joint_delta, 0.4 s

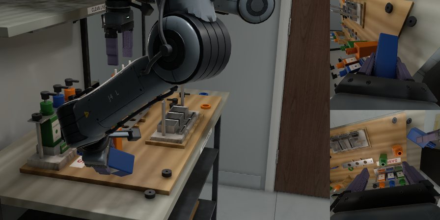R joints -24 6 -15 130 -2 -106 18, 270 -172 315, 0 0 -100, 0 100 0, 94. L joints -19 13 -19 83 -45 -22 65, 232 34 107, 13 -69 -71, -11 70 -70, 54. Torso joints 785. Base. Camera -184 906 580, 27 -90 -34, -96 -29 0

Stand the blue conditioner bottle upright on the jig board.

R500500500500500500501500 L448510361547748539138490
